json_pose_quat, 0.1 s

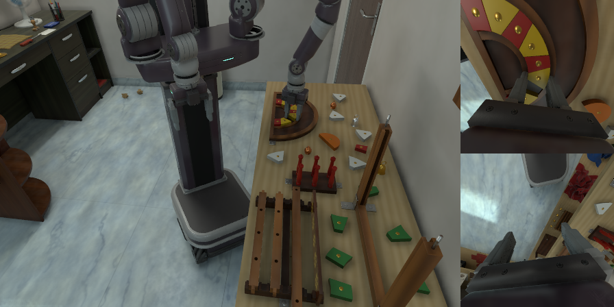R 326 -128 232, 0 0 -100, 0 100 0, 94. L 193 333 30, 0 0 -100, 81 59 0, 38. Base. Camera 1078 -322 745, -71 29 -65, 41 91 -4
{"right": {"position": [0.326, -0.128, 0.232], "rotation": [0.001, 0.000, -1.000, 0.001], "gripper": 0.094}, "left": {"position": [0.193, 0.333, 0.030], "rotation": [0.002, -0.451, -0.892, 0.000], "gripper": 0.038}, "base": [0.000, 0.000, 0.000]}

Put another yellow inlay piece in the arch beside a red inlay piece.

{"right": {"rotation": [0.000, 0.000, -1.000, 0.000]}, "left": {"position": [0.194, 0.332, 0.030], "rotation": [0.002, -0.452, -0.892, 0.001], "gripper": 0.053}}
